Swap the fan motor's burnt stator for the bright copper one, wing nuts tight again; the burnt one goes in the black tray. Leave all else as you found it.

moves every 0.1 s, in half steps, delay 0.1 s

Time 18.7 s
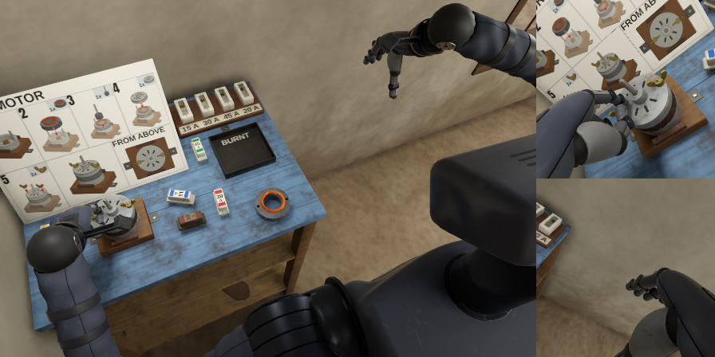C558 R569643410500600500468500595096t515488623i521606624m504606625r487607622l472604602e654618375 L415683325500600499541500409000t533422595i530392622m505460564r491462559l478462555e449679243

L488498506i499495498
L488498504
L488500502i497496499
L488500498
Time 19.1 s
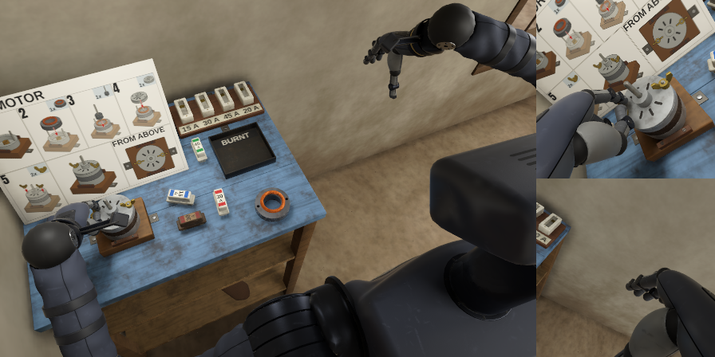C558 R569643411500600500468500595096t515488623i521606624m504606625r487607622l472604602e654618375 L413683327500600499541500409000t533422595i531388621m505460564r491462559l478462555e448678244

L486500496
L486500494i497497499
L488500492
L490502490i496499499
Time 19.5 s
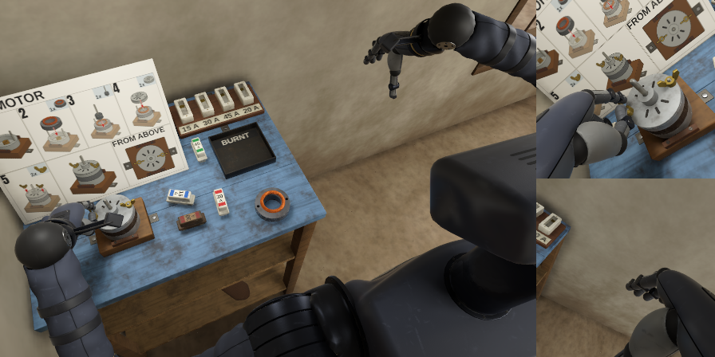C558 R569643411500600500468500595096t515488623i521606624m504606625r487607622l472604602e654618375 L410683326499600500540500409000t533422595i531385620m505460564r491462559l478462555e448677244

L492502488i497501500
L494500488i497503501
L496500486i497504501
L498500486i497505501
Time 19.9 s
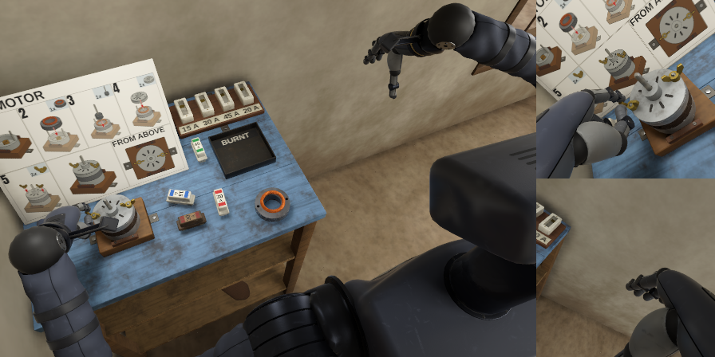C558 R569643411500600500468500595096t515488623i521606624m504606625r487607622l472604602e654618375 L409683325499600500541500409000t533422595i529384619m505460564r491462559l478462555e448678243

L498500486i498505502
L500500486i498508503
L504502486i499508503
L506502488i499508503
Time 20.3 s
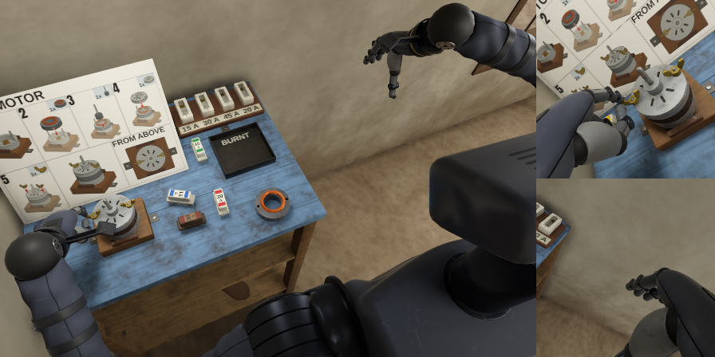C558 R569643411500600500468500595096t515488623i521606624m504606625r487607622l472604602e654618375 L409683322499600500541500409000t533422595i528386619m505460564r491462559l478462555e449678242

L508502488i500504502
L510500490i501504502
L512500492i501505502
L512500496i502505502
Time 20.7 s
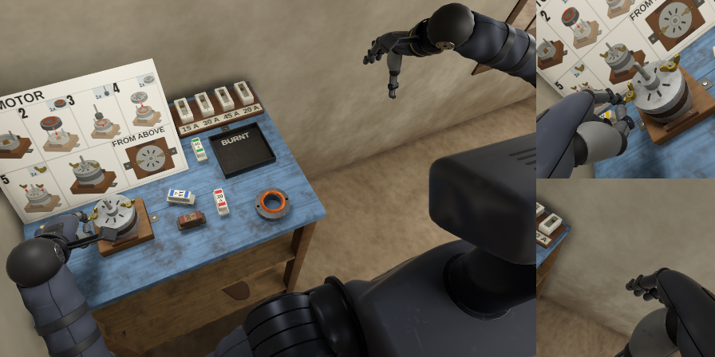C558 R569643411500600500468500595096t515488623i521606624m504606625r487607622l472604602e654618375 L410683320499600500541500409000t533422595i527390621m505460564r491462559l478462555e451680241

L514500500
L514498502
L514498504i503500500
L512500506i503499500
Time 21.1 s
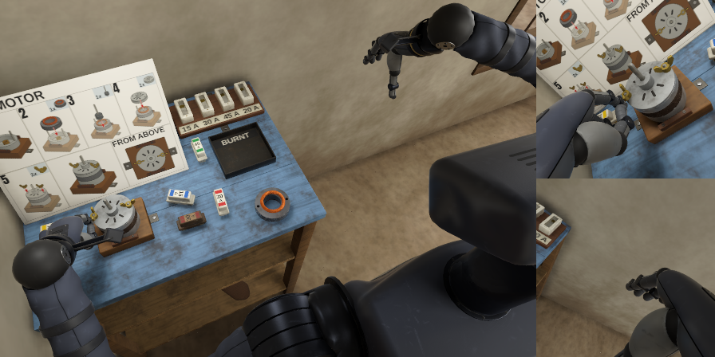C558 R569643411500600500468500595096t515488623i521606624m504606625r487607622l472604602e654618375 L412683319499600500542500409000t533422595i527395623m505460564r491462559l478462555e451680240

L510500510i503498500
L508500510i503498499
L508500510i503499499
L506500512i502498499
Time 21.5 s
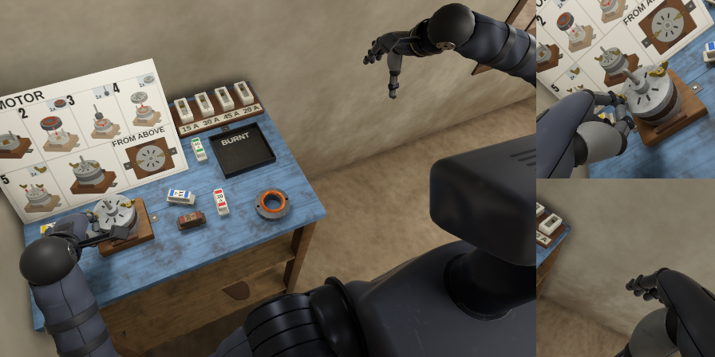C558 R569643410500600500468500595096t515488623i521606624m504606625r487607622l472604602e654618375 L414683321499600500542500409000t533422595i528395623m505460564r491462559l478462555e451680240

L504500512i503495498
L502498512
L502498512i502494498
L498498512i501494498
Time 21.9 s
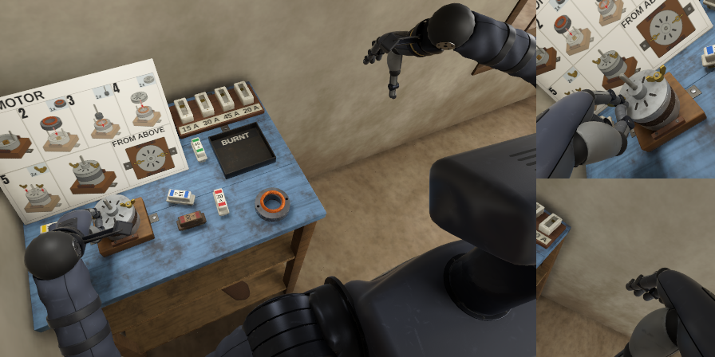C558 R569643411500600500468500595096t515488623i521606624m504606625r487607622l472604602e654618375 L415683323500600499541500409000t533422595i530394622m505460564r491462559l478462555e450680241

L496500512i501493497
L494500514i501492497
L492500512i501491497
L490498508
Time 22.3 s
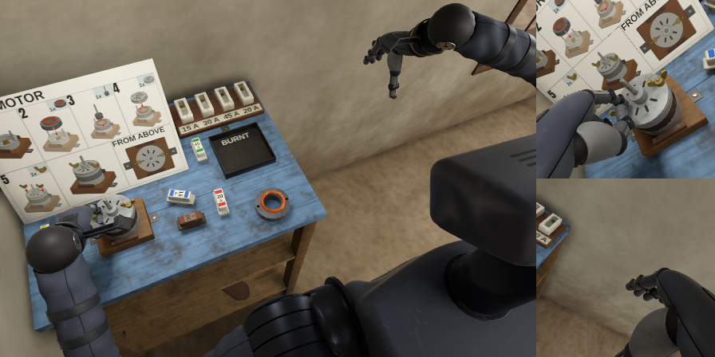C558 R569643410500600500468500595096t515488623i521606624m504606625r487607622l472604602e654618375 L415683325500600499541500409000t533422595i530392622m505460564r491462559l478462555e449679243

L488498506
L486500504i499494497
L486500502
L488500500i498496498
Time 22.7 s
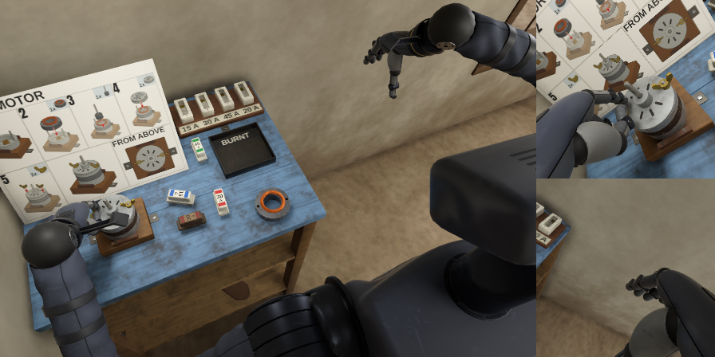C558 R569643411500600500468500595096t515488623i521606624m504606625r487607622l472604602e654618375 L413683327500600500541500409000t533422595i531387621m505460564r491462559l478462555e448678244

L490500496i497499499
L488500494i496500500
L488500492i496501500
L490500490i496502501
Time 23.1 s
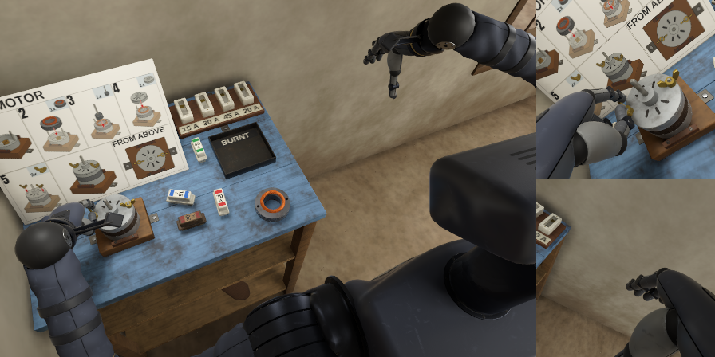C558 R569643411500600500468500595096t515488623i521606624m504606625r487607622l472604602e654618375 L410683326499600500541500409000t533422595i531384619m505460564r491462559l478462555e448677244

L494500490i497502501
L494500488i497503501
L496500488i497504502
L498500486
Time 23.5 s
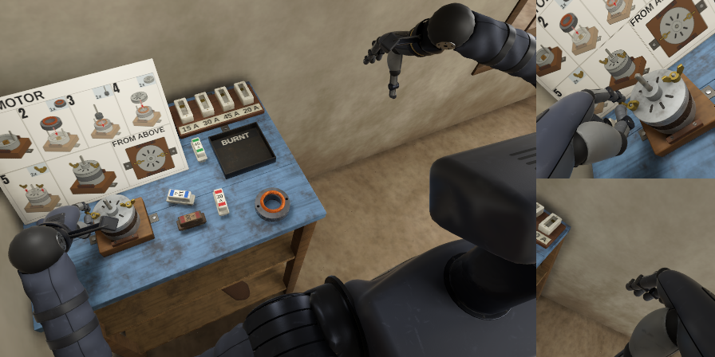C558 R569643411500600500468500595096t515488623i521606624m504606625r487607622l472604602e654618375 L409683325499600500541500409000t533422595i529385619m505460564r491462559l478462555e448678243

L500500486i498505502
L500502486i498507503
L502502486i499507503
L506500488i499507503
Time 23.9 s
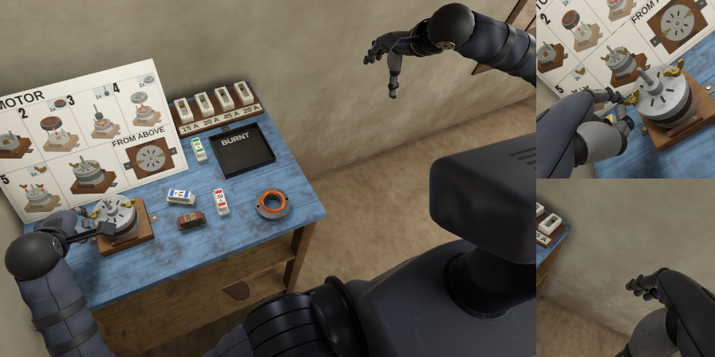C558 R569643411500600500468500595096t515488623i521606624m504606625r487607622l472604602e654618375 L409683322499600500541500409000t533422595i528386619m505460564r491462559l478462555e449678242

L510500490i500508503
L510500492i500508503
L510500492i501506502
L512500496
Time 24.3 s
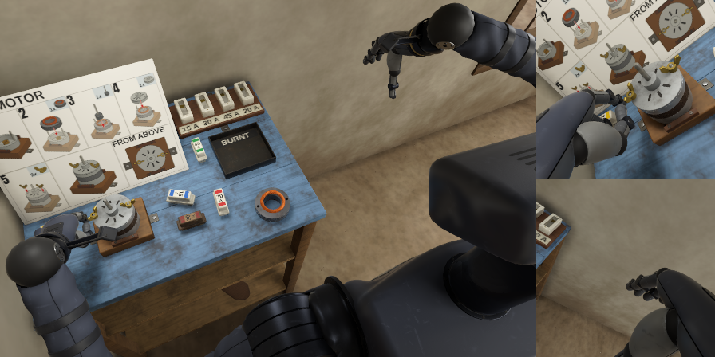C558 R569643411500600500468500595096t515488623i521606624m504606625r487607622l472604602e654618375 L410683320499600500541500409000t533422595i526392622m505460564r491462559l478462555e450679241

L514500500i502501501
L514500502i503500500
L514500504i503500500
L512500506i503501500
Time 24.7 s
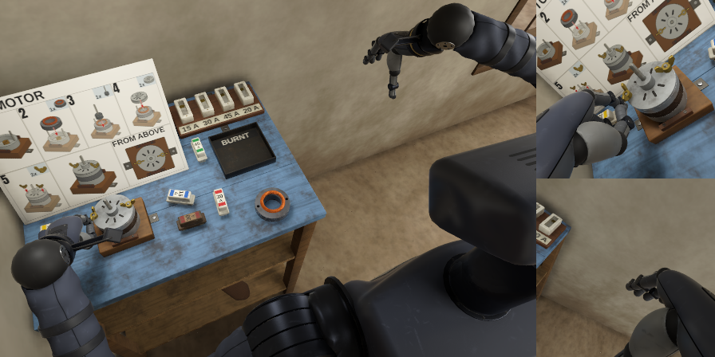C558 R569643411500600500468500595096t515488623i521606624m504606625r487607622l472604602e654618375 L412683319499600500542500409000t533422595i526395624m505460564r491462559l478462555e451680240

L510500508i503499500
L510500510i503496498
L508500510i503495498
L506500512i503494498
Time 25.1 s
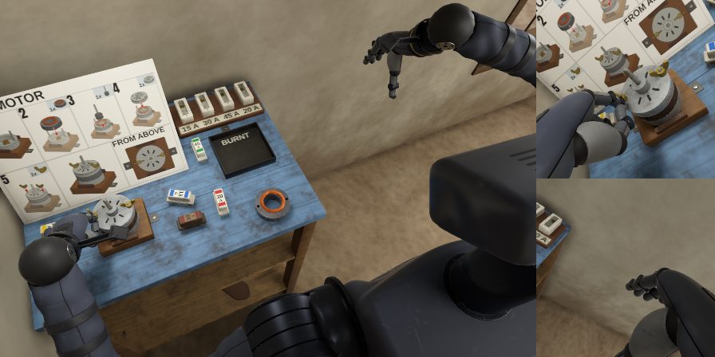C558 R569643410500600500468500595096t515488623i521606624m504606625r487607622l472604602e654618375 L414683321500600500542500409000t533422595i528396623m505460564r491462559l478462555e451680240

L504498512
L502498512i502495498
L502498514
L500498514i501495498
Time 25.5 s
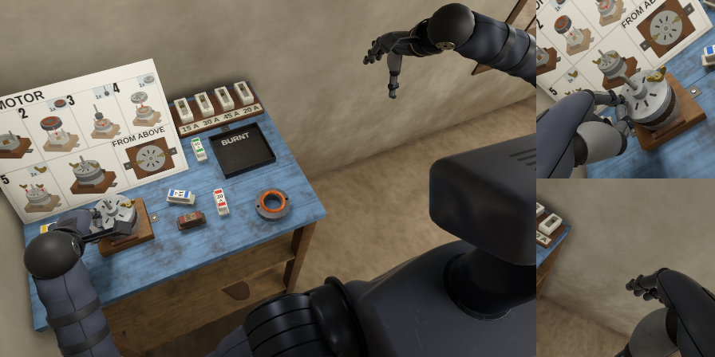C558 R569643411500600500468500595096t515488623i521606624m504606625r487607622l472604602e654618375 L415683323500600499541500409000t533422595i530393623m505460564r491462559l478462555e450680242

L496500512
L494502510i499498499
L492500508i498501500
L492498506
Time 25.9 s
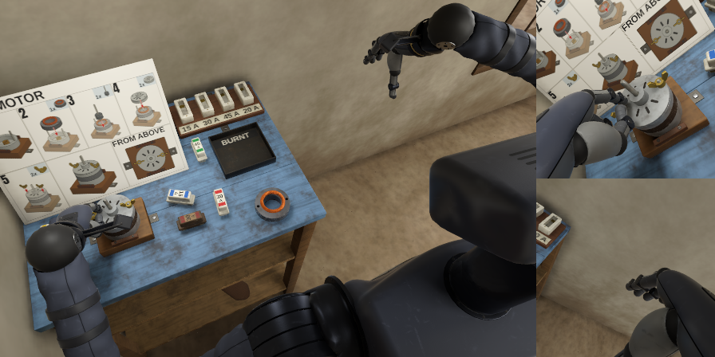C558 R569643411500600500468500595096t515488623i521606624m504606625r487607622l472604602e654618375 L415683326500600499541500409000t533422595i530388621m505460564r491462559l478462555e449679243

L490498504i499501501
L490500504
L488500502
L490500500
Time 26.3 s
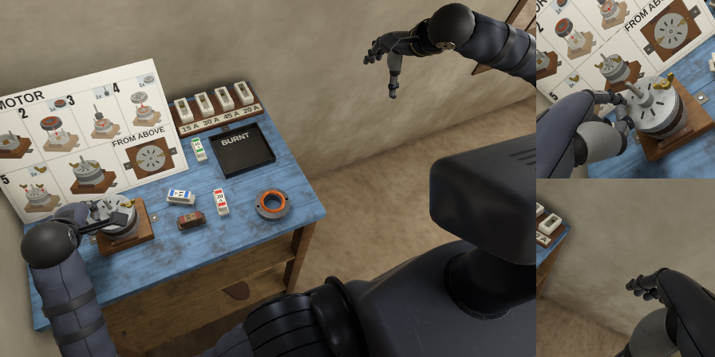C558 R569643411500600500468500595096t515488623i521606624m504606625r487607622l472604602e654618375 L413683327500600500541500409000t533422595i529389621m505460564r491462559l478462555e448678244

L490500496
L490500494
L492500492
L492500494
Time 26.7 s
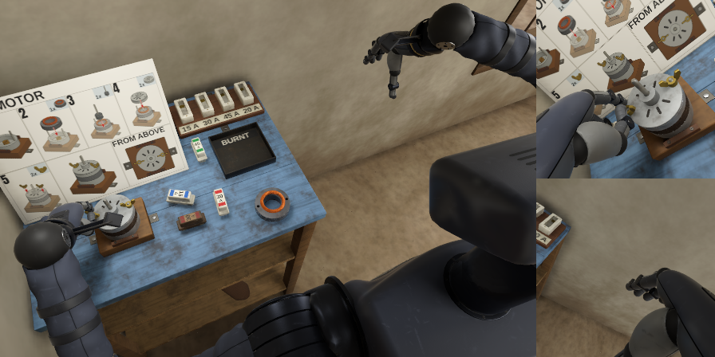C558 R569643411500600500468500595096t515488623i521606624m504606625r487607622l472604602e654618375 L410683326500600500541500409000t533422595i529390622m505460564r491462559l478462555e448677244

L496500496
L498500498
hold
hold
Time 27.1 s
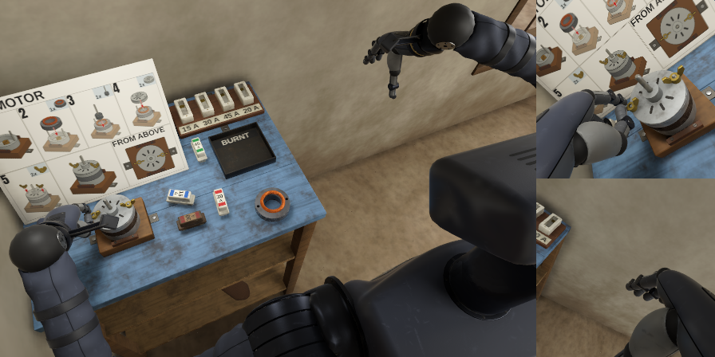C558 R569643411500600500468500595096t515488623i521606624m504606625r487607622l472604602e654618375 L409683325500600500541500409000t533422595i529390622m505460564r491462559l478462555e448677244

L502482504
L504462508
L514438508
L532426504
